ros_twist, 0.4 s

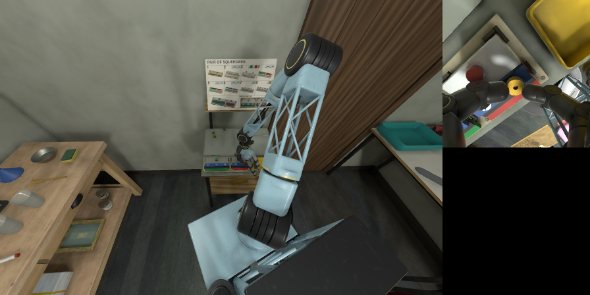R 454 -224 47, -10 -4 -99, -92 -39 11, 15, tips 0 -21 159, 30 95 176, 0 17 161, -30 108 170. Camera 9 170 936, 57 -27 -78, -43 -90 0

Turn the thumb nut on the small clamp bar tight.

twist: {linear: {x: 0.002, y: 0.000, z: 0.000}, angular: {x: 0.00, y: 0.00, z: -0.48}}
gripper: {position: 0.000}
thumb: {thumb_x: 0.000, thumb_y: 0.000, thumb_z: 0.000}
index: {index_x: 0.000, index_y: 0.000, index_z: 0.000}
middle: {middle_x: 0.000, middle_y: 0.000, middle_z: 0.000}
ring: {ring_x: 0.000, ring_y: 0.000, ring_z: 0.000}
